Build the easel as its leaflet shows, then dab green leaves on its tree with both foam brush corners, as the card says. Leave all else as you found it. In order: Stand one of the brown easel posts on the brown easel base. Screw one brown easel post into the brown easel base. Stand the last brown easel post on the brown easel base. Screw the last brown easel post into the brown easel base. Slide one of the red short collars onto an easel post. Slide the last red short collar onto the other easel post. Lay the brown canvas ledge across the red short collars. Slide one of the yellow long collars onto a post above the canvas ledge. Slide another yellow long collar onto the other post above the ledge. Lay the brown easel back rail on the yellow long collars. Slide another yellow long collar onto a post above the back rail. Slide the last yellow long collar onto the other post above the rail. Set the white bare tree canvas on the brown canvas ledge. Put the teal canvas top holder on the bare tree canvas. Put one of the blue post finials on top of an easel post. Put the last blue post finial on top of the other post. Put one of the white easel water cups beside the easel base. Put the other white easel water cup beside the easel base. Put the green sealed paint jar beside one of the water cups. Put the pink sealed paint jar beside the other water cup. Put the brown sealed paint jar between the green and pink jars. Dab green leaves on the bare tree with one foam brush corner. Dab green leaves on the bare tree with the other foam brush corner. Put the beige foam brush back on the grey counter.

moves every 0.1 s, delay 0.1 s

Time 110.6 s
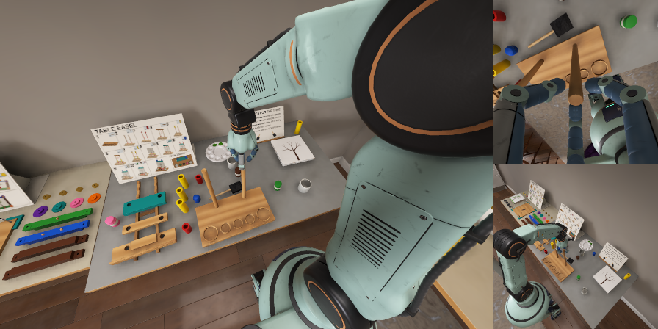C553 R498615342500600500589500455029t500477646i520511646m480511647e537510278 E483553

R500500500500446501500
R500500500500445501500
R500500500499446500500
R500500500499445500500
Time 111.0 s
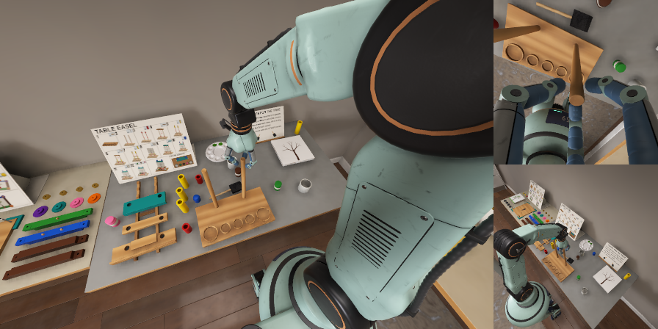C553 R498615342500600500593500536029t500477646i520511646m480511647e537510278 E483553

R500500500499446501500
R500500500500446501500
R500500500500445500500
R500500500500446500500
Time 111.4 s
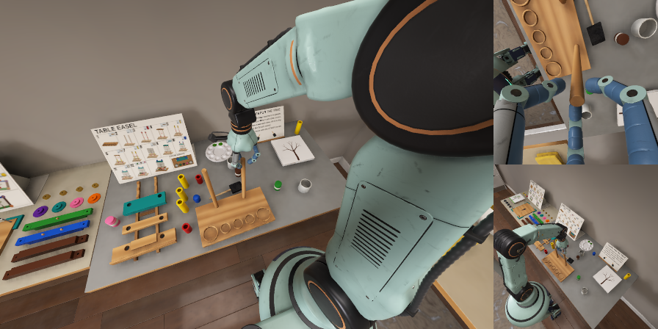C553 R498615342500600500535500594029t500477646i520511646m480511647e537510278 E483553

R500500501499445500500
R500500500499445500500
R500500500500445500500
R500500500500446501500
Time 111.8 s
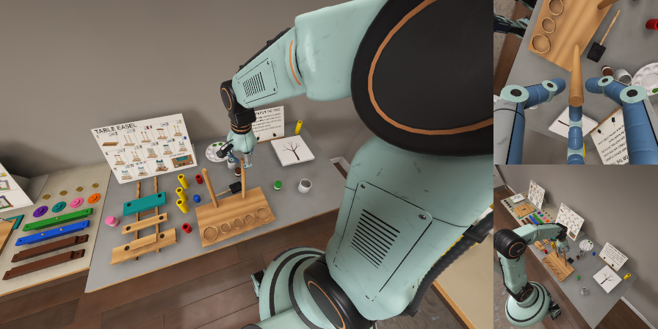C553 R498615342500600500454500589029t500477646i520511646m480511647e537510278 E483553

R500500500499446500500
R500500500499445500500
R500500500500446500500
R500500500500445500500
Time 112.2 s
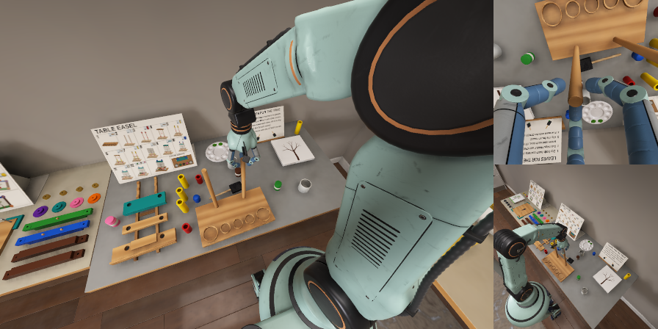C553 R498615342500600500403500526029t500477646i520511646m480511647e537510278 E483553

R500500500499446500500
R500500500499445500500
R500500500500445501500
R500500500500446501500
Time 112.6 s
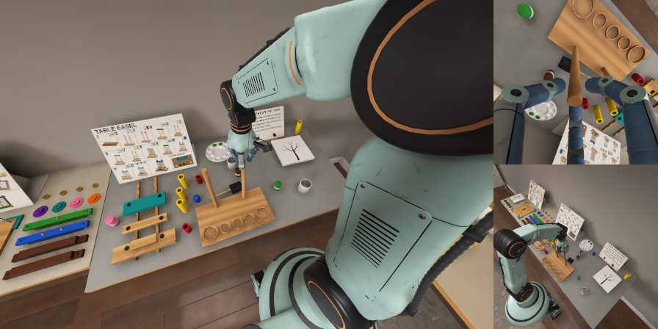C553 R498615342500600500416500445029t500477646i520511646m480511647e537510278 E483553

R500500500500445500500
R500500500500449500500
R500500500500468500500
hold
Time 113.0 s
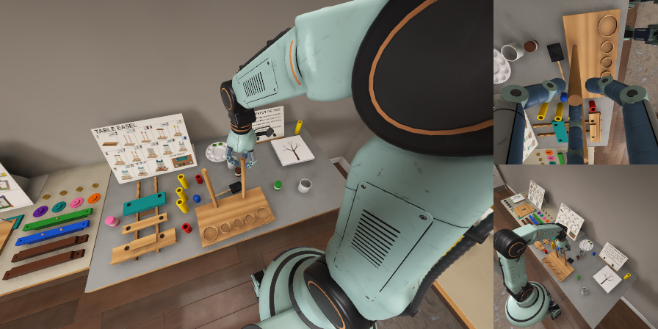C553 R498615342500600500482500402029t500477646i520511646m480511647e537510278 E483553

hold
hold
Rt500511501i491495501m511494500
hold
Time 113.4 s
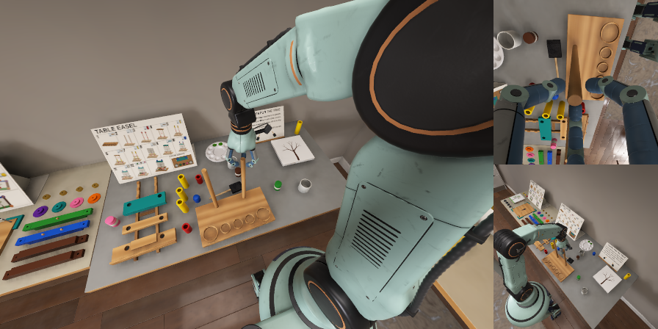C553 R498615342500600500491500400029t500477646i519511646m480511647e537510278 E483553

Rt500508500i493496500m508496499
Rt500502498i496498497m504498497
Rt500505495i493496494m507496494
Rt500508495i491495494m510494493
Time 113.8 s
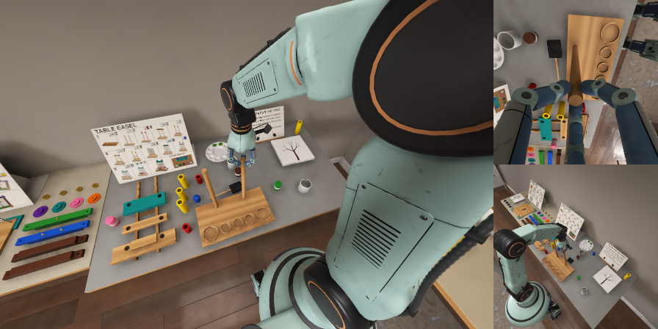C553 R498615342500600500491500400015t500484648i513507647m487508647e537510278 E483553

R500500500500512500500
R500499500500534500500t500507497i492496496m508495496
R500499500500549500500
R500499499500554500500t500506497i493497496m506494496
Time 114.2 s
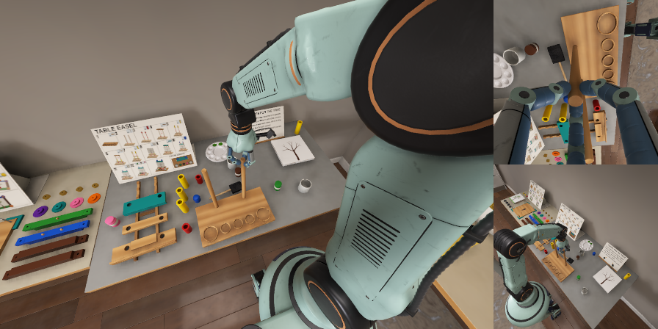C553 R498615342500600500458500409013t500485646i513506646m488508646e537510278 E483553

R500499499500555500500t500507497i492497496m508493496
R500499500500555499500m508493495
R500499500500555499500
R500500500501554500500
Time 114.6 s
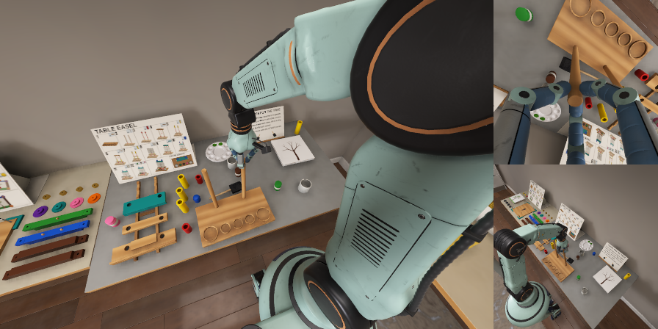C553 R498615342500600500404500470013t500485646i513507645m488507646e537510278 E483553

R501499499501554500500
R501499499500554500500
R500500500500555500500
R500499500500555500500
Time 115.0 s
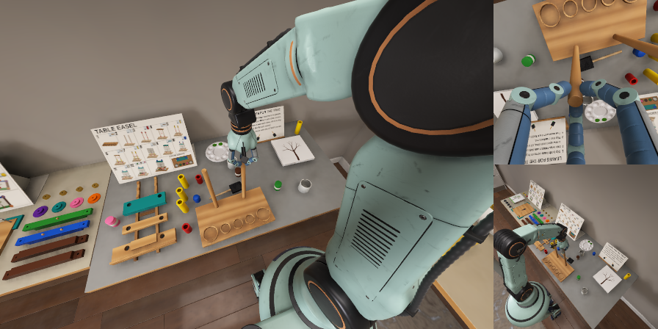C553 R498615342500600500414500551013t500485646i512507645m487508646e537510278 E483553

R500499499500555500500
R500500499500555500500
R500499499500555499500
R500499499500555499500i493496496m508492495
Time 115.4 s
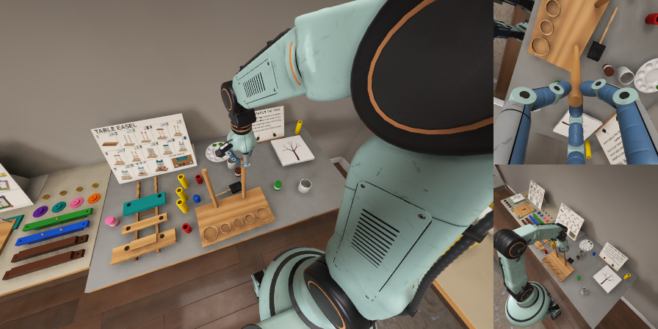C553 R498615342500600500479500598013t500485646i512507645m488508646e537510278 E483553

R500500500501555500500
R500500499501554500500
R500499499500554500500
R500499500500554500500
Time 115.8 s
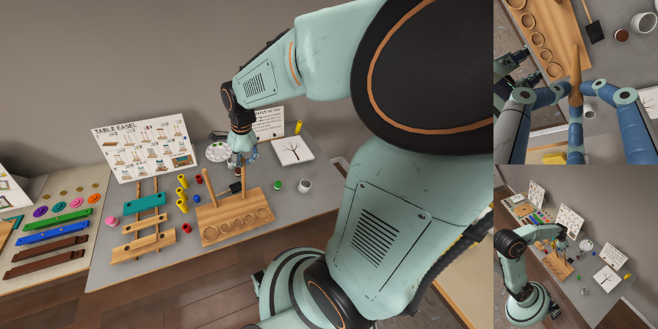C553 R498615343500600500559500580013t500486646i513507645m488507646e537510278 E483553

R500500500501554499500
R500500499501555499500
R500499499500555500500
R500499500500554500500
